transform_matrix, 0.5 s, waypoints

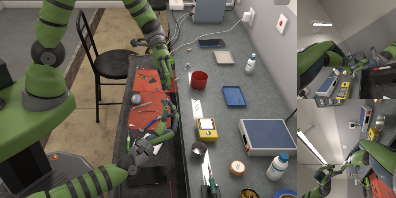R 479 429 255, -53 65 54, 66 72 -22, 0, tips 17 34 146, 16 55 144, 6 34 76. L 446 463 298, 53 -28 -80, -72 36 -60, 10, tips 17 -24 147, 15 -64 144, 5 -33 82. Camera 909 -84 895, -52 52 -68, 71 71 0
right matrix: 0.531 0.659 -0.533 0.479 -0.237 0.719 0.653 0.429 0.813 -0.221 0.538 0.255; gripper: 0.000; thumb: 0.017 0.034 0.146; index: 0.016 0.055 0.144; middle: 0.006 0.034 0.076
left matrix: -0.457 -0.715 0.529 0.446 -0.889 0.358 -0.285 0.463 0.014 -0.600 -0.800 0.298; gripper: 0.010; thumb: 0.017 -0.024 0.147; index: 0.015 -0.064 0.144; middle: 0.005 -0.033 0.082

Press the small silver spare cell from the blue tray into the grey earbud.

right matrix: 0.554 0.647 -0.524 0.481 -0.251 0.730 0.636 0.429 0.794 -0.221 0.567 0.255; thumb: 0.016 0.036 0.146; index: 0.016 0.052 0.143; middle: 0.006 0.034 0.074
left matrix: -0.616 -0.442 0.652 0.451 -0.787 0.333 -0.519 0.461 0.013 -0.833 -0.553 0.284; gripper: 0.014; thumb: 0.016 -0.017 0.146; middle: 0.005 -0.034 0.082
